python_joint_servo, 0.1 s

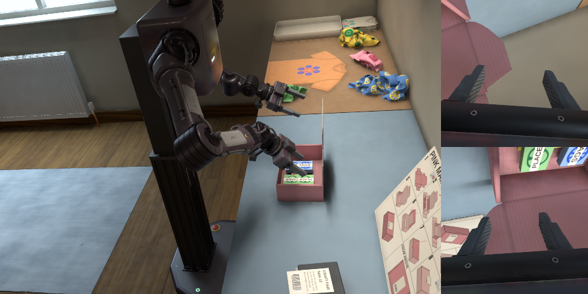R joints 46 60 -104 122 9 -48 89, 399 -119 157, 60 24 -76, -16 97 18, 64. L joints -35 37 -37 127 45 -22 -12, 384 184 215, 89 0 -46, 19 91 36, 78. Torso joints 857. Base. Camera 488 -1231 1022, -25 79 -56, 97 20 -16
right.servo_j([0.808, 1.043, -1.815, 2.131, 0.150, -0.839, 1.549])
right.gripper.move(0.064)
left.servo_j([-0.608, 0.652, -0.638, 2.224, 0.782, -0.376, -0.212])
left.gripper.move(0.078)
torso.move(0.857)
base.move(0.000, 0.000, 0.000)

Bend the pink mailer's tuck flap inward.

right.servo_j([0.724, 1.096, -1.879, 2.092, 0.539, -0.628, 1.187])
left.servo_j([-0.549, 0.618, -0.706, 2.228, 0.822, -0.375, -0.476])
